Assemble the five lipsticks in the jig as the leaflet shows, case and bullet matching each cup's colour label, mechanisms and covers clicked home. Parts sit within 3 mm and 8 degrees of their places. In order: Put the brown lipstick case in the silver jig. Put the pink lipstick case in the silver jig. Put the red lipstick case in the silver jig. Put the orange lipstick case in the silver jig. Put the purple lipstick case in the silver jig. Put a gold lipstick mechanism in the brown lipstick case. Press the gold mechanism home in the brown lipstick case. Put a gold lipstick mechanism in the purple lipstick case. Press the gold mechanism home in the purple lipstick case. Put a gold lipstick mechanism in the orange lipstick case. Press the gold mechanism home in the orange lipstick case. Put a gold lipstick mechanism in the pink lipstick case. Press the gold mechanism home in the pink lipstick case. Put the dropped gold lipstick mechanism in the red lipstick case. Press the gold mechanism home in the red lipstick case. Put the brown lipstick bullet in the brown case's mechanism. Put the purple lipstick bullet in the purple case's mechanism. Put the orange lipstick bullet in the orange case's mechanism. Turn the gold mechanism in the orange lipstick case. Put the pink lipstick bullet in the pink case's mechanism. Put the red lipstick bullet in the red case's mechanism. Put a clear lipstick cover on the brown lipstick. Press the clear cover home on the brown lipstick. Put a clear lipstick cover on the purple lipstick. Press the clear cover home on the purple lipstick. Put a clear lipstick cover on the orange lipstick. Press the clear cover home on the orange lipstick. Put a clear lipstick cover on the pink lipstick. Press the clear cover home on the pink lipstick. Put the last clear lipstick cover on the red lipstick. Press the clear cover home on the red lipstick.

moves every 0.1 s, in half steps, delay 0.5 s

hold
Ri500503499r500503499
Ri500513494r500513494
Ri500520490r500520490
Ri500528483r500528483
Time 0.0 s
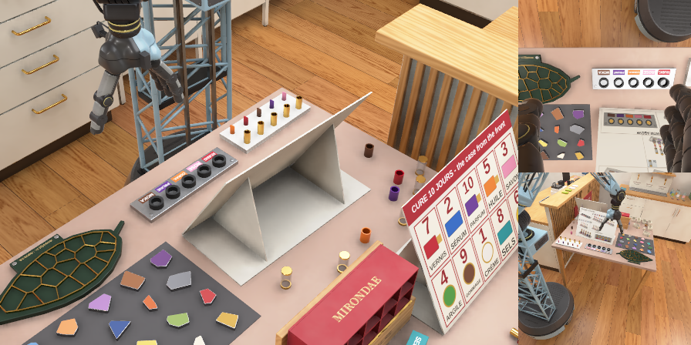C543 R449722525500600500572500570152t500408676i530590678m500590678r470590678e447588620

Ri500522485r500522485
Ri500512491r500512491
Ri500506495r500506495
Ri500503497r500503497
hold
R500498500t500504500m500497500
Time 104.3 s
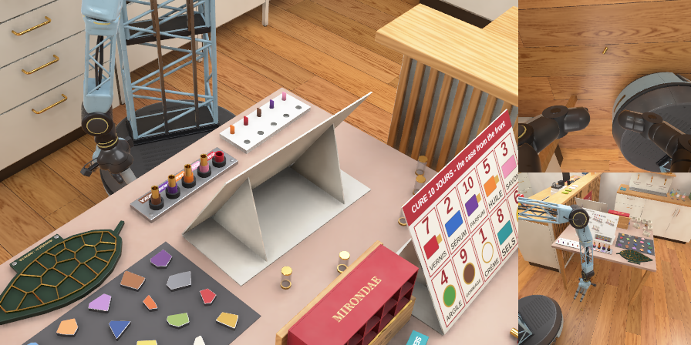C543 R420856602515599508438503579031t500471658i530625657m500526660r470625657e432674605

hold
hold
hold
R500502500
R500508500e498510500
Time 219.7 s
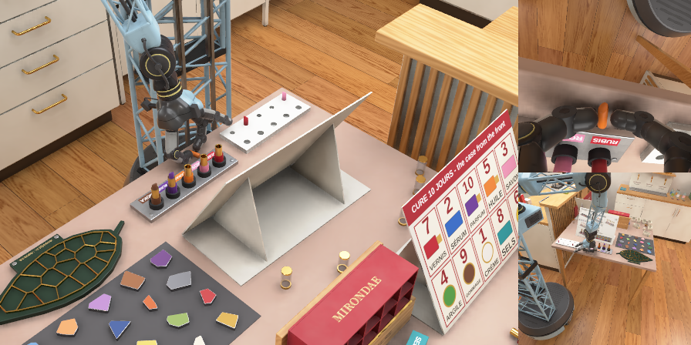C543 R473789565526596493549493587012t500481658i530625657m500516660r470624657e413616584

Rt500502498i500493506m500495497r500494505
Ri500493506r500493506
Rt500503498i500492506m500495498r500492506
Ri500492506r500492506
Rt500504498i500492506m500494497r500492506
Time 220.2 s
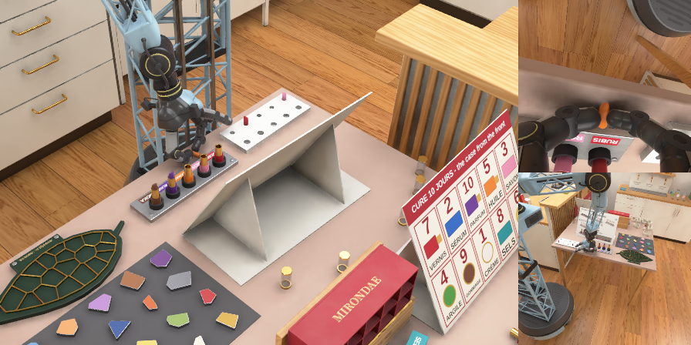C543 R473789565526596493549493587006t500483658i530625657m500512661r470624657e413616584

Ri500492505r500492505
R500496500i500492505r500492505
R500492500i500492505r500492505
R500486500i500492505r500492505
R500482502i500492505r500492505
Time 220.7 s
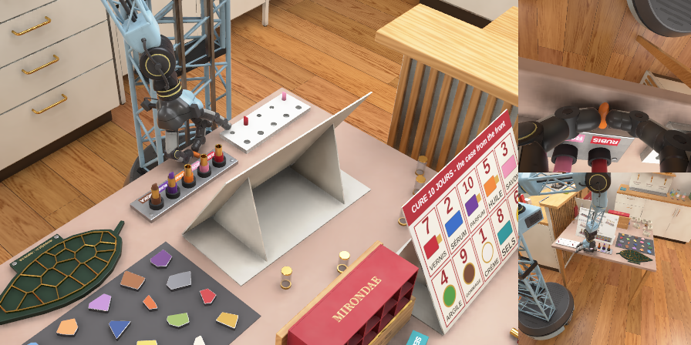C543 R473789565526596493549493587004t500483658i530614665m500511660r470614665e413616584

R500474500i500494503r500492504
R500470500r500493503
R500476500
Ri500498500r500496502
R500498500
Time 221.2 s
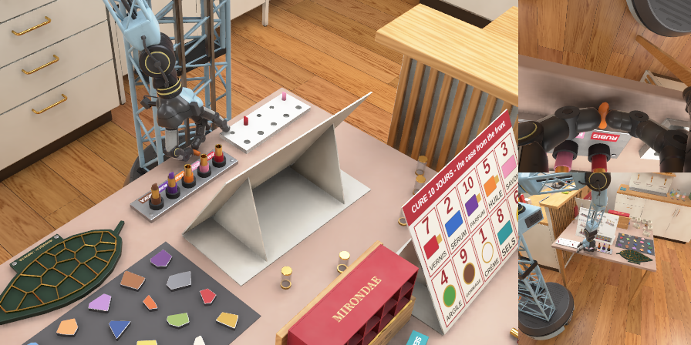C543 R473787565526596493549493587004t500484658i530602673m500511660r470604672e413614584

Ri500498501
hold
R500494498502496502500
R501488496503490505500
R502484492504486509500
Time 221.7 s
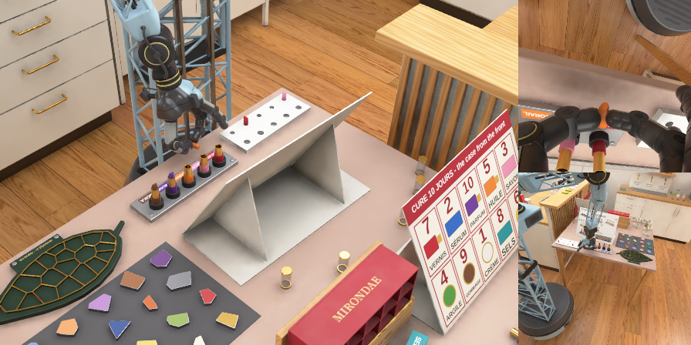C543 R473782565526596493549494587004t500484658i530596676m500511660r470595676e415608585

R502486492506486510500
R500490492506486512500
R500492490504484511500e643468467
R500492490504484511500e643476473
R502492490504486511500e638482480
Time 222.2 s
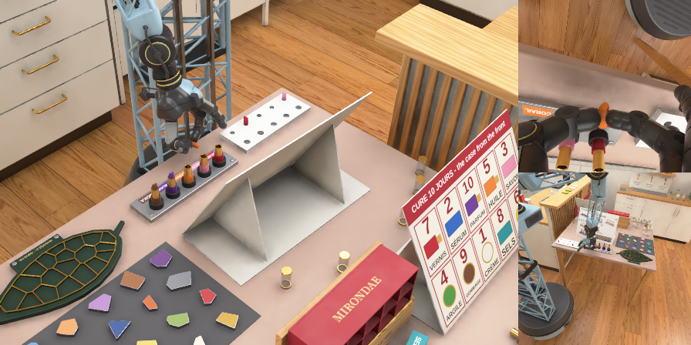C543 R473781565524597495546493589004t500484658i530595676m500511660r470594677e421605583

R502492492505484513500e632488487
R500492490505482515500e635492491
R500492490504480517500e638500496
R503494488504478517500e635506500
R502494490504478517500e630510505
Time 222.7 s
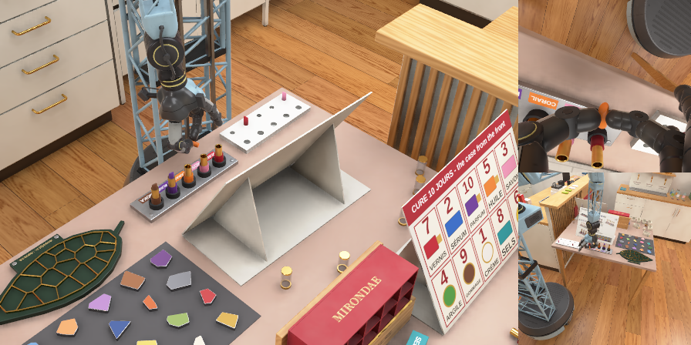C543 R473778562516599501534493594004t500484658i530595676m500511660r470594677e454595575

R500494490503476521500e633514511
R501492488501472523500e635518518
R504492484501470525500e638522525
R504492484500468529500
R501492486497466530500
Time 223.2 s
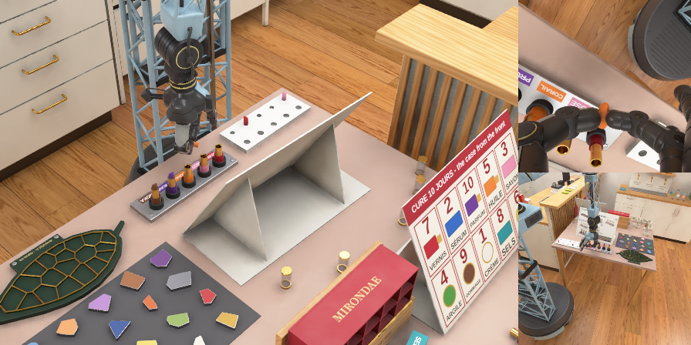C543 R473776560503600506518493598004t500484658i530595676m500511660r470594677e485594573

R503492486495464532500
R501492486493462533500
R503492486490460537500
R504492484487458538500
R504492484483456537500
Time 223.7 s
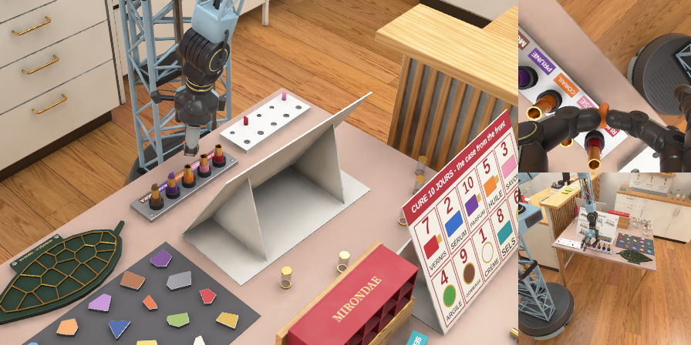C543 R472774556481598505494493600004t500484658i530595676m500511660r470594677e517598577

R501492486481456537500
R499492485478456534500
R501492486476456534500
R499494485473456531500e569580548
R499494487471454528500e568600552
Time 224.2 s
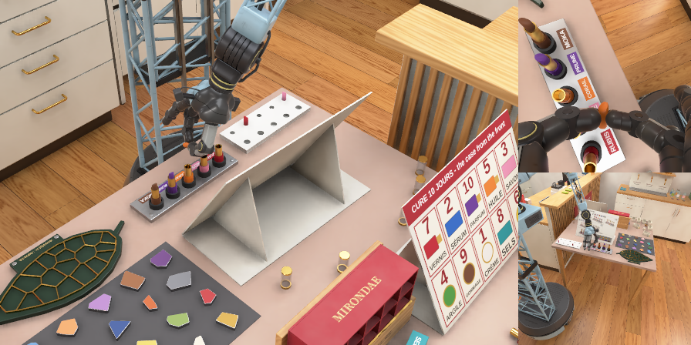C543 R473771551455588487462495592004t500484658i530595676m500511660r470594677e549608590

R497494485470454526500e559610548
R497496485468454522500e546620541
R495496485467454519500e528632531
R495496485466456515500e518638529
R495498485466456513500e508644526
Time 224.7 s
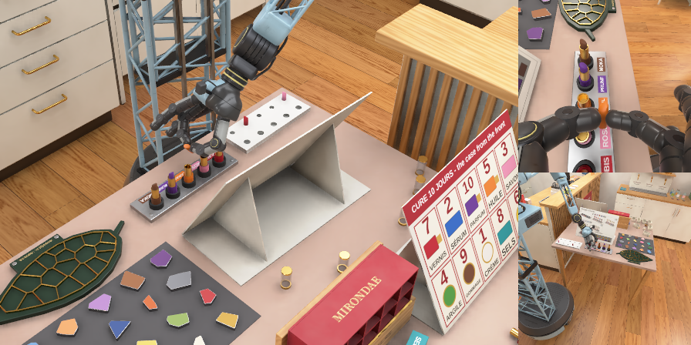C543 R473768546445568451431496572004t500484658i530595677m500511660r470594677e570624604

R495500487469458509500
R492504488472460508500
R494506488474468504500
R495510493481476502500
hold
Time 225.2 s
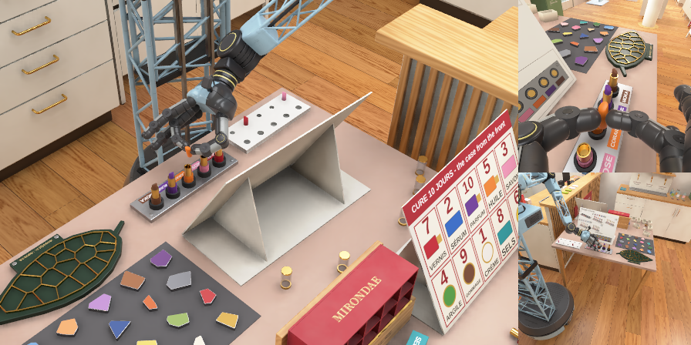C543 R473766540462542418409498541004t500484658i530595677m500511660r470594677e580652613

Rt500503498i500501499m500495498r500501499
Ri500503498m500496498r500503498
Rt500502499i500507496m500497499r500508496
Ri500510495r500511495
Ri500510495r500510495
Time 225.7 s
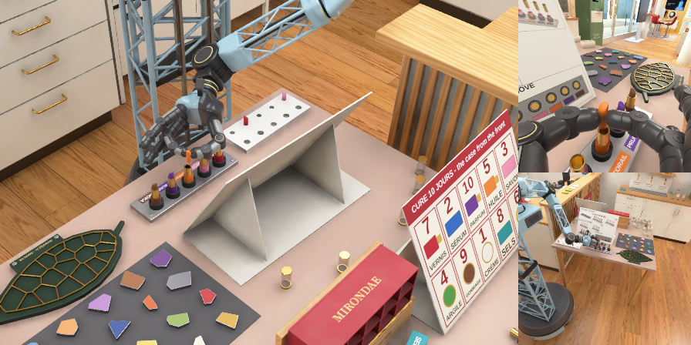C543 R473766537485523404401498515004t500484658i530595677m500511660r470594677e577682617

R498502500498500500500i500508496r500507496
R497506497496504499500
R497510495496506499500i500503498r500503498
R499510496
R500508498498502500500
